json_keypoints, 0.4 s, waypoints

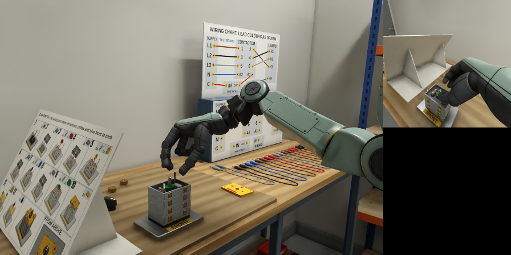R 435 266 161, -19 47 -86, 78 61 16, 27, tips 24 35 149, 31 83 151, 9 80 150, -13 48 80. Base. Camera -262 517 399, 91 -37 -19, -38 -93 2
{"arm": {"points": [458.8, 209.3, 264.4, 417.1, 251.5, 157.5, 453.7, 280.2, 164.9], "thumb": [23.6, 35.0, 149.5], "index": [30.9, 82.6, 150.7], "middle": [8.7, 79.7, 150.3], "ring": [-13.4, 48.4, 79.8]}, "base": [0.0, 0.0, 0.000]}

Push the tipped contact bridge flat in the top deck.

{"arm": {"points": [458.8, 209.3, 264.3, 414.0, 249.1, 156.8, 456.9, 282.7, 165.5], "thumb": [69.2, 124.5, 88.4], "index": [33.7, 166.5, 120.4], "middle": [5.9, 183.6, 122.2], "ring": [-21.9, 165.0, 125.4]}, "base": [-0.2, 0.0, 0.000]}
